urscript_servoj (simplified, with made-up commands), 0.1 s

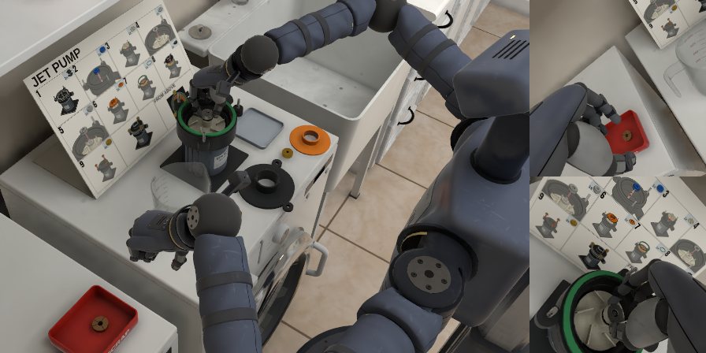R joints 101 26 -99 92 65 -72 72, 622 -61 163, 0 0 -100, 100 1 0, 6, tips 6 31 124, 21 60 125, 7 44 70, -10 41 62, -22 41 56. L joints 88 80 -69 127 74 -80 47, 462 322 216, 0 0 -100, -100 0 0, 25, tips 14 -19 125, 15 -74 125, 7 -43 74, -10 -40 66, -22 -39 60. Torso joints 671. Base. Camera 119 760 1059, 26 -61 -75, -87 -49 11
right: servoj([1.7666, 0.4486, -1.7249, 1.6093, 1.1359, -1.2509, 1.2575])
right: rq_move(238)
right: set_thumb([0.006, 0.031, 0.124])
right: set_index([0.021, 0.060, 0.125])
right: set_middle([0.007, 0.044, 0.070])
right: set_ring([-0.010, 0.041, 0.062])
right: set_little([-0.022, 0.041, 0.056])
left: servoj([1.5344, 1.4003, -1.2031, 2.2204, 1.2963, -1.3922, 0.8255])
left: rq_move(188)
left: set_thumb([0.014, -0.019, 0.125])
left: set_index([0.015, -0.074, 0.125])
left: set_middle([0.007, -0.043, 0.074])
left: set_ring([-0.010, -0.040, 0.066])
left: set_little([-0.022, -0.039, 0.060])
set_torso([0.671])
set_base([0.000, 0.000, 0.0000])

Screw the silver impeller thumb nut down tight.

right: servoj([1.7680, 0.4497, -1.7247, 1.6131, 1.1360, -1.2545, 1.2619])
right: rq_move(255)
right: set_thumb([0.021, 0.049, 0.118])
right: set_index([0.018, 0.044, 0.118])
right: set_little([-0.021, 0.041, 0.056])
left: servoj([1.5353, 1.4013, -1.2023, 2.2230, 1.2968, -1.3933, 0.8268])
left: rq_move(186)
left: set_thumb([0.015, -0.019, 0.125])
left: set_ring([-0.010, -0.041, 0.066])
left: set_little([-0.021, -0.039, 0.060])
